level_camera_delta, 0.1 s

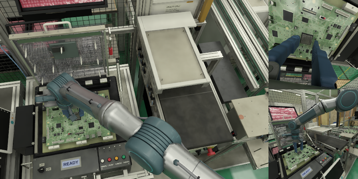R -234 888 374, -12 99 3, -97 -11 -20, 41. Camera 1841, 5 87 49, 100 -5 0

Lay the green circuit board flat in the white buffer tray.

R501512502
